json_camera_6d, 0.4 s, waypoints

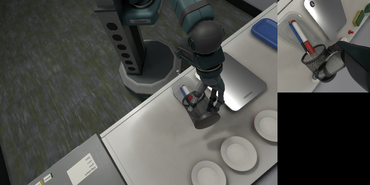R 201 52 544, -25 88 40, 89 5 45, 72, tips 14 2 126, 21 90 128, 5 90 126. Camera 671, -20 -39 -90
{"arm": {"position": [0.201, 0.052, 0.544], "rotation": [-0.372, -0.473, 0.798, 0.894, 0.049, 0.446], "gripper": 0.072, "thumb": [0.014, 0.002, 0.126], "index": [0.021, 0.090, 0.128], "middle": [0.005, 0.090, 0.126]}}

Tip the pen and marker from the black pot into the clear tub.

{"arm": {"position": [0.207, 0.034, 0.546], "rotation": [-0.430, -0.345, 0.834, 0.880, 0.047, 0.473], "gripper": 0.058, "thumb": [0.015, 0.022, 0.126], "index": [0.020, 0.083, 0.128], "middle": [0.005, 0.076, 0.125]}}
